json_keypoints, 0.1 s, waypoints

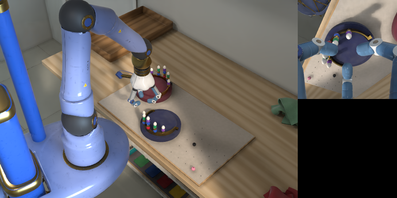R 345 98 145, 1 1 -100, 97 26 1, 33, tips 0 -25 132, 21 12 132, -21 12 132. Base. Camera -158 -833 1141, 36 64 -68, 86 -50 -1
{"arm": {"points": [344.6, 97.1, 265.0, 319.5, 91.2, 144.8, 370.8, 104.7, 145.2], "thumb": [0.0, -24.6, 132.4], "index": [21.1, 12.0, 132.4], "middle": [-21.4, 12.4, 132.4]}, "base": [0.0, 0.0, 0.000]}

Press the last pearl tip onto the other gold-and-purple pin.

{"arm": {"points": [335.2, 94.8, 282.8, 309.6, 88.5, 162.8, 360.9, 102.0, 162.8], "thumb": [0.0, -24.2, 132.2], "index": [20.5, 11.4, 132.0], "middle": [-21.3, 11.8, 132.3]}, "base": [-0.4, 0.0, 0.000]}
